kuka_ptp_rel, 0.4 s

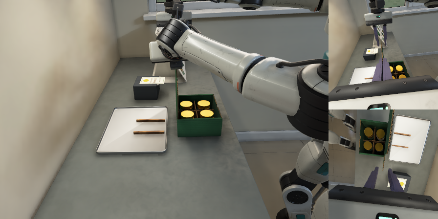R joints 91 12 -73 37 -98 101 -77, 628 -161 224, -3 8 -100, 98 21 -1, 36. L joints 79 39 -75 81 -56 52 -49, 585 25 272, 18 -85 -49, -97 -23 4, 2. Torso joints 387. Base. Camera 433 732 523, 23 -83 -51, -97 -24 -5

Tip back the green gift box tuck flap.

R: PTP_REL {A1 0.00, A2 -0.04, A3 -0.01, A4 -0.13, A5 -0.01, A6 -0.02, A7 -0.08}
L: PTP_REL {A1 0.33, A2 4.08, A3 -2.23, A4 10.60, A5 -9.41, A6 -8.98, A7 0.38}
L: GRIP(0.3)
